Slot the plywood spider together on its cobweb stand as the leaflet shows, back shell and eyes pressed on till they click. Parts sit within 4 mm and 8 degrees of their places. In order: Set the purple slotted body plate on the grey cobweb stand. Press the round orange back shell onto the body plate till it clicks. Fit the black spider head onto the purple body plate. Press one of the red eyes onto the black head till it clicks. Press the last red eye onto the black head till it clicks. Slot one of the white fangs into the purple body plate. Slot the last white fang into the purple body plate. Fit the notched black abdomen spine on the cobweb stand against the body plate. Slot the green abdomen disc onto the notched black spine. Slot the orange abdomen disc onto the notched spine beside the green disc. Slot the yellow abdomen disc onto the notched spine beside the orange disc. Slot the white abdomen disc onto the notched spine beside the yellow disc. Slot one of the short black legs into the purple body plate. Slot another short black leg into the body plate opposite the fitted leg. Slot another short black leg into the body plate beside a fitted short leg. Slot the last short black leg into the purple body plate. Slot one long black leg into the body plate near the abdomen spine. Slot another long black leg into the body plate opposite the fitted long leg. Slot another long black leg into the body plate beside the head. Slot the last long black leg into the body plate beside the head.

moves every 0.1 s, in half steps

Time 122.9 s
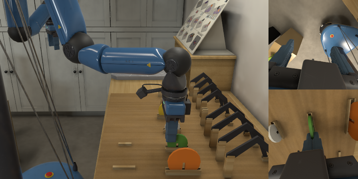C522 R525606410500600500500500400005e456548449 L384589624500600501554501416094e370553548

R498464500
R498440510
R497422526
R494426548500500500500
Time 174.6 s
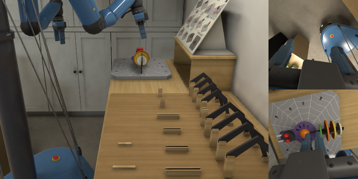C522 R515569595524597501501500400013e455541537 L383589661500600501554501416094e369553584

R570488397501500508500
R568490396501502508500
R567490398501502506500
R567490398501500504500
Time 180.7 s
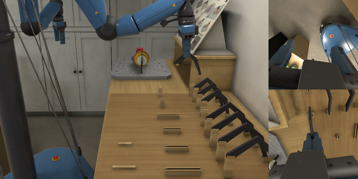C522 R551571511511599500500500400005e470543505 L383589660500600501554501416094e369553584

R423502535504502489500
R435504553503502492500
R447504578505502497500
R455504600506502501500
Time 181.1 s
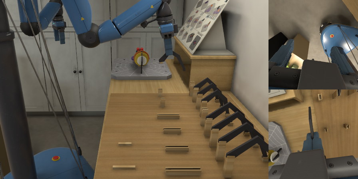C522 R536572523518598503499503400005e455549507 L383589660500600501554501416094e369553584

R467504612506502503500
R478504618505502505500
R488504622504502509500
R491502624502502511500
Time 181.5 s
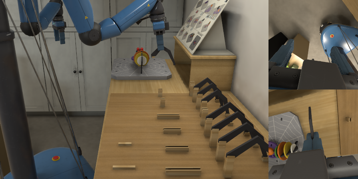C522 R530572549514599506497506400005e457548514 L383589660500600501554501416094e369553584

R493502625500502512500
R496502623497502514500
R496502623495502515500
R496502623491502515500
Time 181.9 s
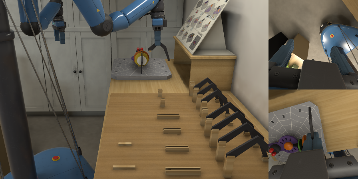C522 R529573573505600503495504400005e466540529 L383589660500600501554501416094e369553584

R495502619494502509500
R496504613499502504500
R495516595502502500500
R497532573
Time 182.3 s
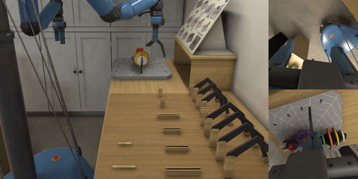C522 R528575601499600499493499400005e473529545 L383589661500600501554501416094e369553584

R499550549
R499560526
R500552510
R501534504
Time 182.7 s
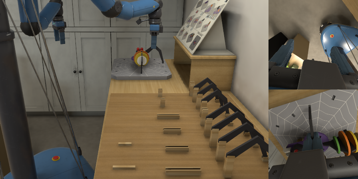C522 R527586608499600499493499400005e474525549 L383589660500600501554501416094e369553584

R502514500
R500504500
hold
hold
hold
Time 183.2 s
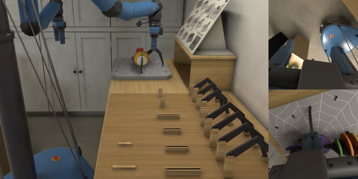C522 R528589608500600500493500400005e474525549 L383589660500600501554501416094e369553584

R500504498500502500500
R498508498
R498508500
R500508500
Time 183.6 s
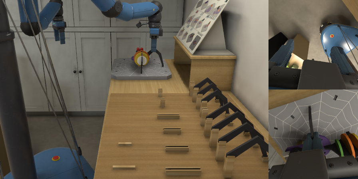C522 R528591608499600500492500400005e474525549 L383589660500600501554501416094e369553584

R500510500
R500510500
R500510500
R500508500
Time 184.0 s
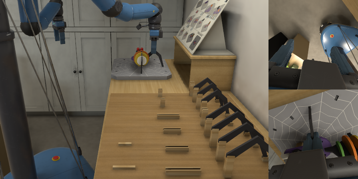C522 R528593608499600500492500400005e474525549 L383589660500600501554501416094e369553584

R500504500
hold
hold
R500502500500500500517
R500500500
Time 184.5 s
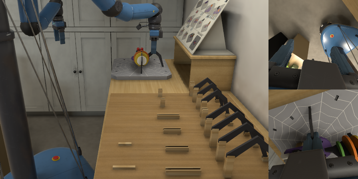C522 R528593608500600500492500400005e474524550 L383589660500600501554501416094e369553584

hold
hold
hold
R500498500
R500496500
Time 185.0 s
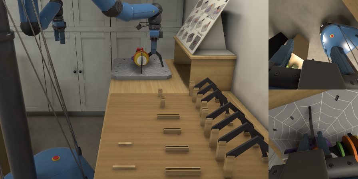C522 R528593608500600500492500400022e474524550 L383589660500600501554501416094e369553584

R500494500
R500484500
R500468498
R501446494
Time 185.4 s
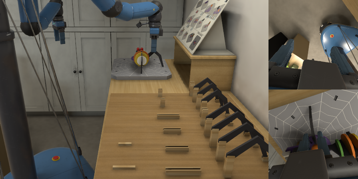C522 R528589608500600500492500400022e474525549 L383589660500600501554501416094e369553584

R504432491
R508434477
R515442460
R525454440
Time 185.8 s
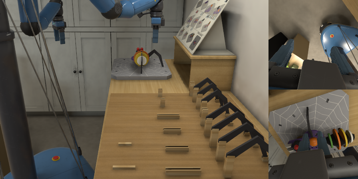C522 R529576604500600500492500400022e474527546 L383589660500600501554501416094e369553584

R531464420
R538476405500498500500
R542486394
R542494390501498496500
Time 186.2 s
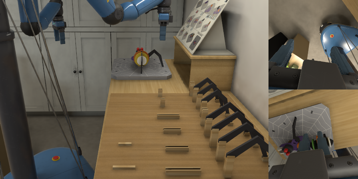C522 R538569583500600501493501400022e476532536 L383589660500600501554501416094e369553584

R542498390503496492500
R542500390501496492500
R543500390499498494500
R544500392
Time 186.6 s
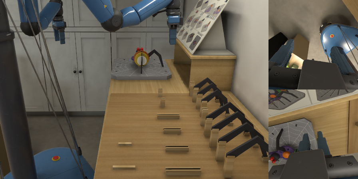C522 R547569558505600503495503400022e476536524 L383589660500600501554501416094e369553584

R544500392498498500500
R543500390498496502500
R543500390497498504500
R544500390497498506500
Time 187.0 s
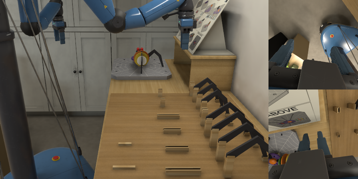C522 R557569533504600502497502400022e481535514 L383589660500600501554501416094e369553584

R544500390497498508500
R542506392497498506500
R541514396498498502500
R535524407498498500500
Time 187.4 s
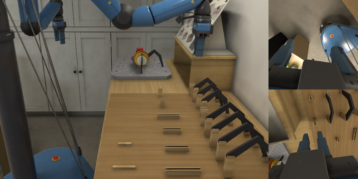C522 R567571509499600501499501400022e489530504 L383589660500600501554501416094e369553584

R530532422
R523544443
R515548464
R507542483
